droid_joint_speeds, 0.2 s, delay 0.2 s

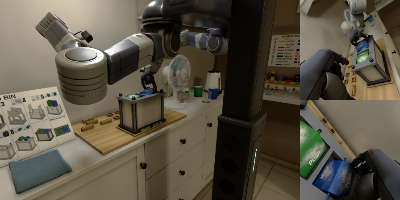R joints 13 97 -104 113 56 -97 95, 417 -66 224, 1 -32 -95, 100 0 1, 46, tips 15 5 125, 15 89 126, 6 44 66, -9 40 59, -20 38 54. L joints 97 79 -70 105 133 -85 -59, 342 286 354, 9 -29 -95, -30 90 -31, 63, tips 15 7 124, 16 -100 126, 7 -43 74, -10 -40 66, -22 -39 60. Torso joints 667. Base. Camera -318 658 449, 69 -67 -27, -70 -71 -2

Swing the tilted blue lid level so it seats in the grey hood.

[0.00, 0.00, 0.00, 0.00, 0.00, 0.00, 0.00, 0.65, -0.005, -0.115, 0.005, -0.005, 0.115, 0.005, 0.000, 0.000, 0.000, 0.000, 0.000, 0.000, 0.000, 0.009, 0.000, 0.20, -0.17, -0.22, -0.11, -0.38, 0.16, 0.03, 0.34, 0.000, 0.000, 0.000, 0.000, 0.000, 0.000, 0.000, 0.000, 0.000, 0.000, 0.000, 0.000, 0.000, 0.000, 0.000, 0.000, 0.000, 0.000, 0.00]
